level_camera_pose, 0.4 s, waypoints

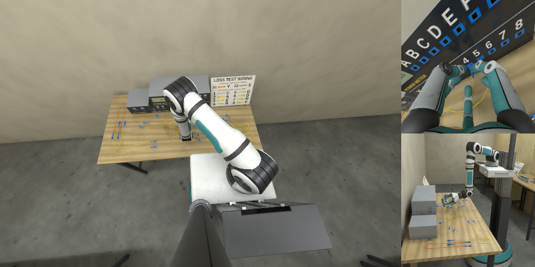R -107 858 576, -8 32 94, 3 95 -32, 48, tips 0 -18 147, 21 -6 147, 23 31 147, -22 31 147, -21 -7 146. Base. Camera 950, 0 91 41, 100 0 0
R473715394492532594503595468048t500500500i500500500m500500500r500500500l500500500 B500500500

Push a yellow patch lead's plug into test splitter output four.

R472716394492533594503595468048t500500501m500500501l500501500
